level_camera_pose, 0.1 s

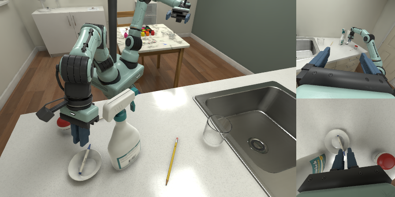R -204 401 262, -14 95 -27, -93 -3 37, 15. L 158 205 904, -36 7 -93, -93 -8 35, 94. Camera 487, 1 66 75, 100 -1 0
R449600315486595473407497537015 L539551476464507407407492535094

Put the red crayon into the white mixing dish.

R448599329476593471418497557017
